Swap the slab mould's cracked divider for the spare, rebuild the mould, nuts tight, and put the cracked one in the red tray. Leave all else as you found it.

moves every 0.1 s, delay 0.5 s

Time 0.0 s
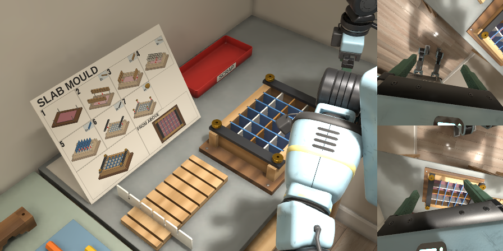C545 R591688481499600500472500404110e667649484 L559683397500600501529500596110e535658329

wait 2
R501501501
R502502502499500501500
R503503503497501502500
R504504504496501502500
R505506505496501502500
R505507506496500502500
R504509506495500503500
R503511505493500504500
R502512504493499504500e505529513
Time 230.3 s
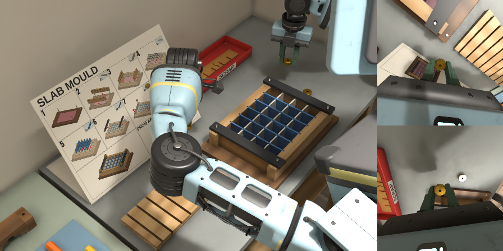C545 R569721539499600499595501469026e644679521 L493723476501600501473502404026e489672398

R492500489499465500500 L517501502499474500500
R491499489499466501500 L517499503500473500500
R492503489500466500500 L516503502499473500500
R492499489500465500500 L516499503500474500500
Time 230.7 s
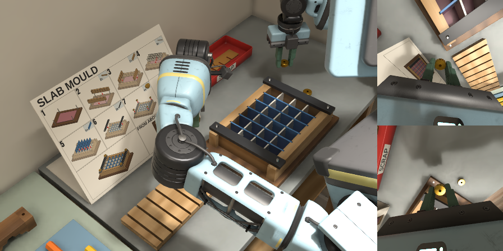C545 R566720535499600500599501513026e641679521 L499720477500600501504501400026e490669400

R492499489500466500500 L515499502500476500500
R492500489500469500500 L513499502500478500500
R494501492500476500500e495498499 L510501502500484500500
R496502495500484500500e497497499 L507502501500490500500
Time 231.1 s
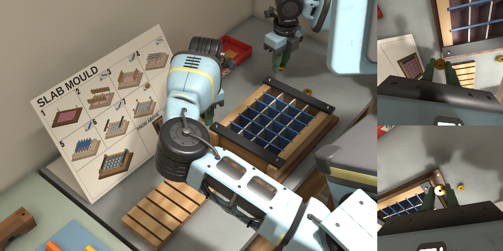C545 R562720529499600499575502566026e638679520 L507720478500600501547501412026e492667402

R498501497500491500500
R499499499
hold
hold
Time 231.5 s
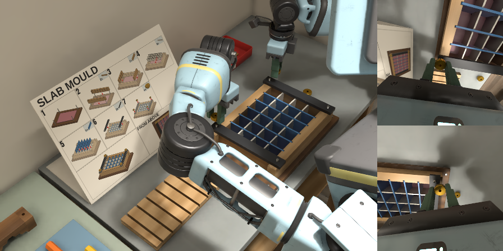C545 R558720524499600500534501594026e634679519 L514720479500600500576500434026e494665404

hold
L500499500500499500500
hold
hold
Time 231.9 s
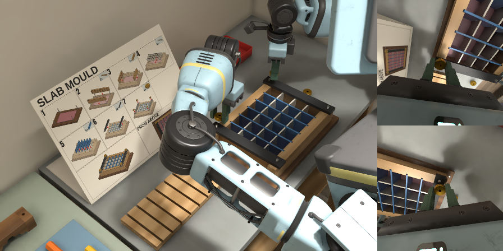C545 R557721523499600499518501598026e633679519 L515720480500600500581500441026e494665405

hold
R495502501 L497502495
R491505502 L494504491501500499500
R493506501 L495505493
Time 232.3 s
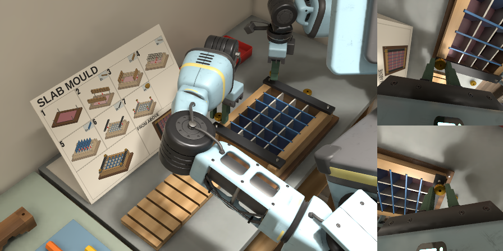C545 R557720523499600499519501598026e634679519 L515720480500600500582500442026e494665405

R497505500 L498505497
R500505500 L501505500
R500505500 L501505500
R500503500 L500504500
hold
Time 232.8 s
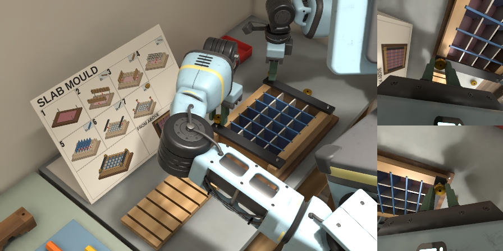C545 R556721523499600499519501598026e632679519 L515721478500600501582500442026e493665403

hold
R500502500500523500500 L500502500500523500500
R500502500500546500500 L500502500500546500500
R500502500501554500500e502499501 L500502500500555501500
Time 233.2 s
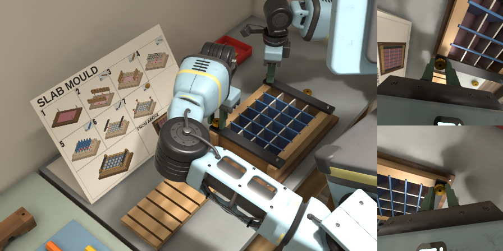C545 R554724523499600499519501598026e631680518 L514723477501600501582500442026e492667402

R500502500501556500500 L500502500501556501500e499506501
R500502501500556500500 L500502500501556500500
R500502501500556500500 L501502500500556500500
R501502501501556500500 L501502500501556501500
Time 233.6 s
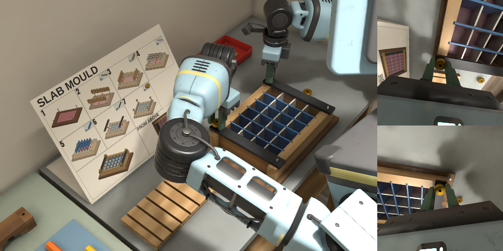C545 R554724523499600499531501595026e631680519 L513723477501600501573500432026e492667402

R501502501501556500500e501500500 L501502500501556500500
R501502501500556500500 L500502499500556500500
R501502501500557500500 L500502499500557500500
R501502501500556500500e500499500 L500502499500556500500
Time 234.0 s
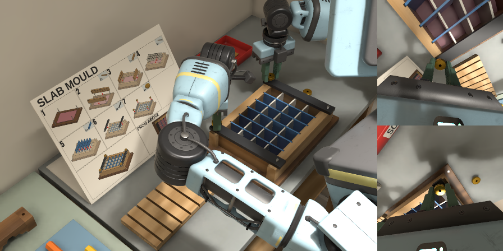C545 R554724523499600499594501533026e631680519 L513723477501600501491501400026e492670402

R502502501500556500500 L500502499501556500500
R502502501501556500500 L500502499501556500500
R502502500501556500500e501500501 L500502499500556501500
R502502500500556500500 L500502499500556501500
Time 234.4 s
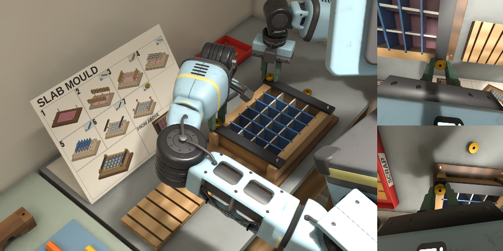C545 R554724523499600499592501461026e631680519 L513723477500600501427501432026e491671402

R502501500500556500500 L500502499500555501500e500502501
R502501500500556499500 L500502499500556501500
R502501500500556499500 L500502499500556501500
R502502499500556500500e502499501 L499502499500556501500
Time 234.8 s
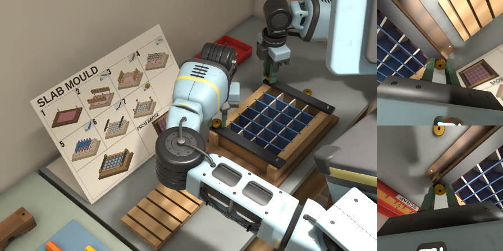C545 R554724523498600500524500403026e631680519 L514723477501600502402500519026e491673402

R502502499500556500500 L499502500500556500500e499503498
R502501499500556500500 L499502500501556500500
R502501499500556499500 L499502500501556501500
R501501499499556500500 L499502500501556501500
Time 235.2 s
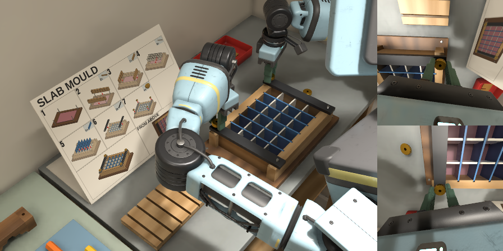C545 R554724523498600500445499417026e631680519 L514723477501600501447499585026e491674403

R501501499499555500500 L500502500501555501500
R501501499500556500500e500499500 L500502500501555500500
R501501499500556500500 L500502500501556500500
R501501499500556500500 L500501500500556500500
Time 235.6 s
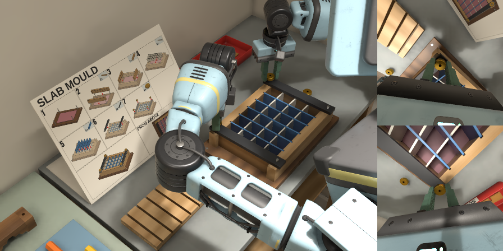C545 R554724524498600500403498474026e632679519 L514723477501600501517499599026e491676403

R500501499500552500500e500499500 L500501500500552500500
R500501499500533500500 L500501500501532500500
L500501500500511500500
L500501500500502500500
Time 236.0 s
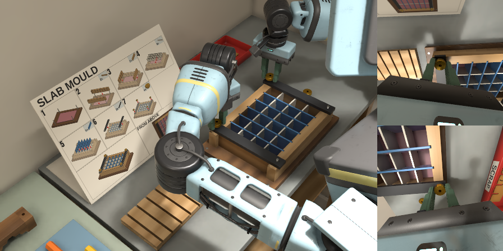C545 R554724524499600500416499554026e631680519 L514723477501600501584499554026e491677403

hold
R500502500500500500510 L500502500500500500510
R500502500500500500507 L500502500500500500507
R500501500
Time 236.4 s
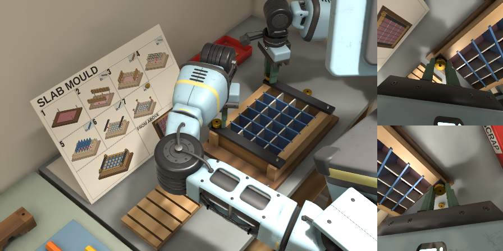C545 R554724523499600500471500596026e631680519 L514723477501600501599500488026e491678403

R500499500
R500499500500496500500 L500499500500496500500
R500499500500478500500 L500499500500478500500e500495499
R500500500500457500500 L500499501500457500500
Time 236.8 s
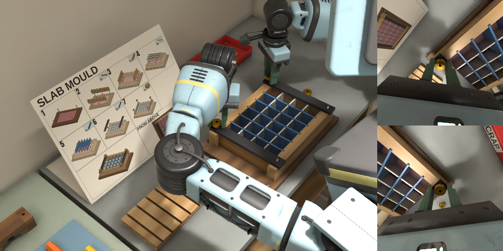C545 R554724523499600500471500596035e631680519 L514724477501600501599500487033e491678403

R500500500500447500500 L500500500500447500500
R500501500499445500500 L500501500500445499500
R500500500499445500500e500498500 L500500500500445499500
R500500500500445500500 L500500500500444499500
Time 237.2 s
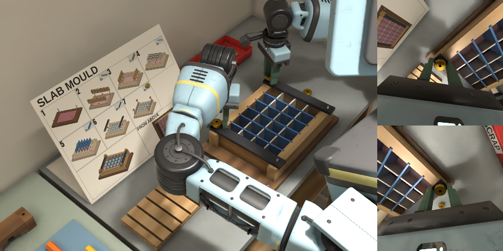C545 R554724523499600500465500594033e631680519 L514724477501600501600499493033e491678403

R500499500500444500500 L500500500499444500500
R500501500500444499500 L500500500499444500500
R500500500500445499500e500498500 L500500500500445499500e500495499
R500500500500444500500 L500500500500445499500
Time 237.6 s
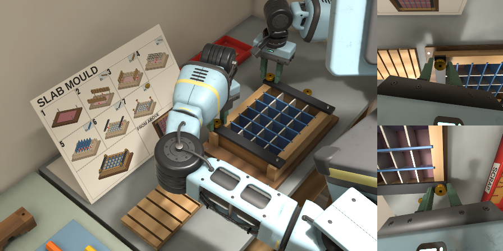C545 R554724523499600499410499543033e631681519 L514724477501600502576498565033e491677403

R500499500500444500500 L500500499500445500500
R500500500500445500500e500499500 L500499500500445500500
R500501500500444499500 L499500500500444500500
R500500500500444499500 L500500500500444499500
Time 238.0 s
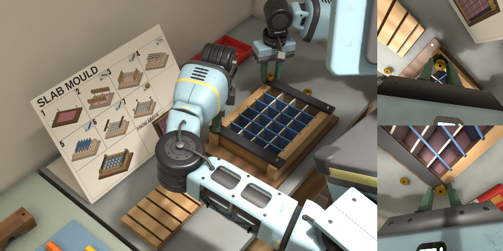C545 R554724523499600500407499462033e631681519 L514724477500600501503499600033e491676403

R500500500499445500500 L500501500500444499500
R500499500499445500500e501498500 L500500500499444499500
R500500500500444500500 L500500500499444500500
R500500500500444500500 L500500500500444500500
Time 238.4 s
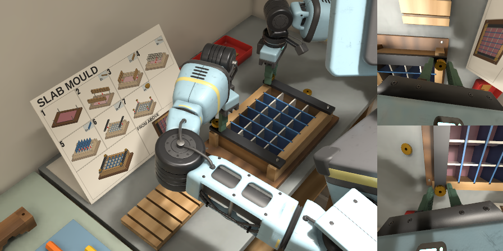C545 R554724523499600500466499406033e631680519 L514723477500600502429499570033e491674402

R500501500500444500500 L500500500500445500500e500494498
R500500500500444500500 L500499500500445499500
R500500500500445500500e500497500 L500499500499444499500
R500500500500445500500 L500500500499444499500
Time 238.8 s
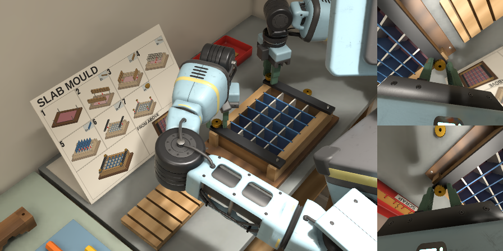C545 R554724523499600499546500411033e631680519 L514724477501600501400501495033e491674402

R500499500500444500500 L500500500500444500500
R500500500500445499500 L500501500500445500500
R500500500500444500500e499498500 L500500500499444500500
R500500500500445500500 L500500500499445499500
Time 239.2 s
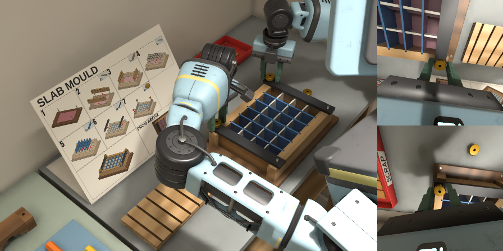C545 R555724523499600500597501474033e631681519 L514723477501600502436502423033e491672402

R500500500500445500500 L500500500500446499500e501493499
R500500500500449500500 L500500500500450500500
R500499500500468500500 L500499500500468500500
R500499500500489500500
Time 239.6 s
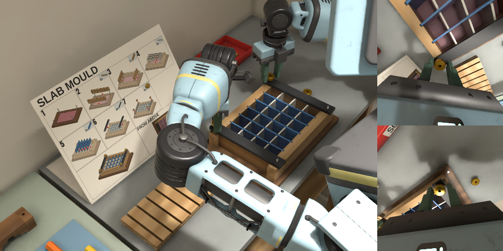C545 R555724523499600500589501545033e631681519 L514724477500600502504502400033e491670402

hold
hold
R500500500500500500467 L500500500500500500467
hold
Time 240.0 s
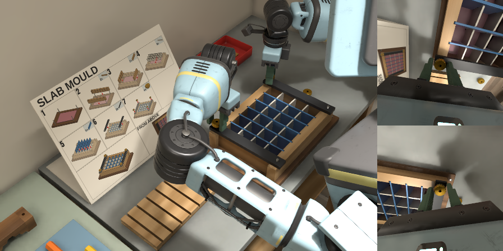C545 R554724523499600500524500597033e631681519 L514723477500600502578501437033e492668402

hold
hold
R500500500500504500500e501496500 L500500500500504500500
R500500500500523500500e501496500 L500500500500522500500
R500500500500543500500 L500500500500542500500
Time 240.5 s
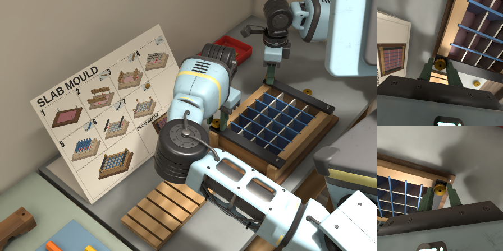C545 R554724523499600500520500598033e631681519 L514723477500600502580501441032e492668402

R500500500500553500500 L500500500500552500500
R500500500500556500500 L500500500500556501500
R500500501500556500500e500498500 L500500500501556501500
R500500501501556500500 L500500500501556501500
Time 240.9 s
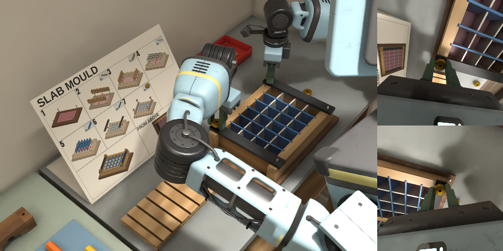C545 R555724523499600500522500597026e631680519 L514723477500600502579501439026e492668402

R500500501501556500500 L500500500501556501500e499502499
R501500501501555500500 L500500500501555500500
R501500501501556500500 L500500500501556500500
R501500501501556500500e501499500 L500500500501556501500
